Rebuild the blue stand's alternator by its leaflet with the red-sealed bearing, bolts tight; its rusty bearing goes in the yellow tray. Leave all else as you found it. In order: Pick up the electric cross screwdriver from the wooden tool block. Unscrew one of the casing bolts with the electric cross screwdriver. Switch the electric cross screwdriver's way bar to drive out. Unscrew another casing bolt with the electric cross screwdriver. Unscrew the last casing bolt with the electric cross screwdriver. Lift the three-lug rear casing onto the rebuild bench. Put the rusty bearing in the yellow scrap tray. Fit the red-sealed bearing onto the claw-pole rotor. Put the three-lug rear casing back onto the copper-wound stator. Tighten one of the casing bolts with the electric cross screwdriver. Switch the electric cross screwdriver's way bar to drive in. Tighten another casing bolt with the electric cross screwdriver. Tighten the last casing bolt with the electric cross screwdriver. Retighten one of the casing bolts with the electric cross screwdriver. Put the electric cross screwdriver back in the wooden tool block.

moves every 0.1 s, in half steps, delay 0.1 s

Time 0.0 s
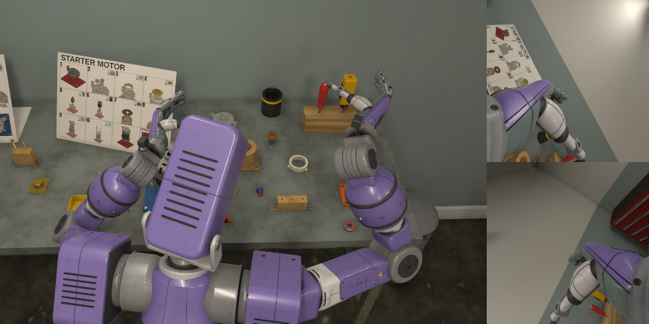C547 R568658465467491594594496533096t515488623i521606624m504606625r487607622e592730395 L468699489586485549549501413096t515512623i521394624m504394625r487393622e391763433

hold
R499494498e491502516 L500494500e529518497
R499478496e477500539 L501478497e574536492
R501460497e464488555 L501460497e607534488
R502450499e458476557 L500448500502500499500e615514487
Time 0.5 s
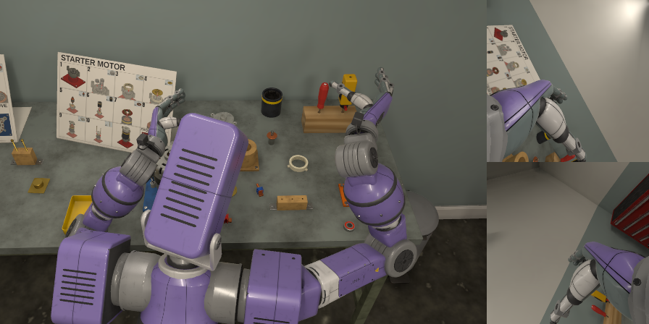C547 R568654465467491594594496533096t515488623i521606624m504606625r487607622e590730398 L468696489586485548549502413096t515512623i521394624m504394625r487393622e397766433

R500446500e458468556 L500446500e611496488
R498450501e457468549 L500452500e602486485
R499460503e457476543 L501462502e592482476
R500482504e458492534 L501482504498498501500e580490468
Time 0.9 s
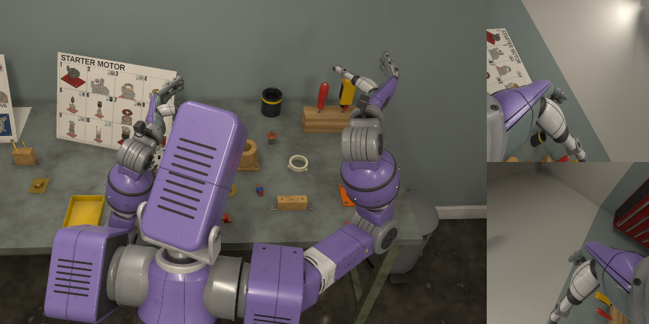C547 R568644464466491594594496533096t515488623i521606624m504606625r487607622e581723410 L468685489586484548549502413096t515512623i521394624m504394625r487393622e420766430

Re469504525 L501498502e558500477
R501502504 Le529504491
R501500502
L500496500
